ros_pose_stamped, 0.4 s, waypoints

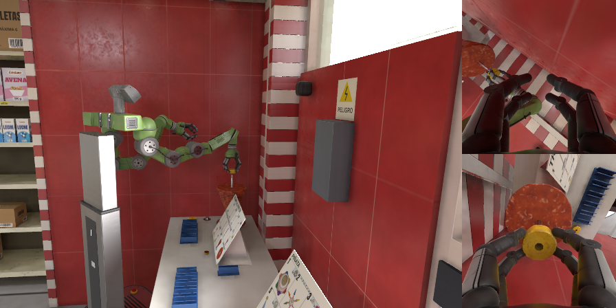R 673 -325 394, -1 -1 -100, -89 45 1, 40, tips 19 -28 146, 18 28 146, -18 29 146, -18 -28 146. L 544 -84 638, 89 -30 -35, 45 38 81, 23, tips 19 19 146, 18 -20 147, -18 -20 147, -18 20 147. Base. Camera -834 -1679 864, 73 66 -17, 67 -74 1
right_pose: {position: {x: 0.6732, y: -0.3255, z: 0.3935}, orientation: {x: 0.525, y: -0.851, z: -0.001, w: 0.007}}
right_gripper: {position: 0.0398}
right_thumb: {thumb_x: 0.0187, thumb_y: -0.0278, thumb_z: 0.1462}
right_index: {index_x: 0.0184, index_y: 0.0280, index_z: 0.1461}
right_middle: {middle_x: -0.0184, middle_y: 0.0285, middle_z: 0.1462}
right_ring: {ring_x: -0.0184, ring_y: -0.0283, ring_z: 0.1460}
left_pose: {position: {x: 0.5440, y: -0.0840, z: 0.6383}, orientation: {x: 0.520, y: 0.637, z: 0.199, w: 0.533}}
left_gripper: {position: 0.0230}
left_thumb: {thumb_x: 0.0187, thumb_y: 0.0194, thumb_z: 0.1462}
left_index: {index_x: 0.0184, index_y: -0.0196, index_z: 0.1468}
left_middle: {middle_x: -0.0184, middle_y: -0.0195, middle_z: 0.1467}
left_ring: {ring_x: -0.0184, ring_y: 0.0196, ring_z: 0.1465}
base: {forward: 0.0000, left: 0.0000, turn_left: 0.000}

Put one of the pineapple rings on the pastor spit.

right_pose: {position: {x: 0.6712, y: -0.3295, z: 0.3838}, orientation: {x: 0.525, y: -0.851, z: -0.003, w: 0.009}}
right_gripper: {position: 0.0253}
right_thumb: {thumb_x: 0.0185, thumb_y: -0.0155, thumb_z: 0.1427}
right_index: {index_x: 0.0194, index_y: 0.0100, index_z: 0.1411}
right_middle: {middle_x: -0.0174, middle_y: 0.0086, middle_z: 0.1403}
right_ring: {ring_x: -0.0174, ring_y: -0.0102, ring_z: 0.1410}
left_pose: {position: {x: 0.5441, y: -0.0837, z: 0.6383}, orientation: {x: 0.519, y: 0.638, z: 0.199, w: 0.533}}
left_thumb: {thumb_x: 0.0187, thumb_y: 0.0195, thumb_z: 0.1471}
left_index: {index_x: 0.0184, index_y: -0.0199, index_z: 0.1464}
left_middle: {middle_x: -0.0184, middle_y: -0.0203, middle_z: 0.1465}
base: {forward: 0.0000, left: 0.0000, turn_left: 0.001}
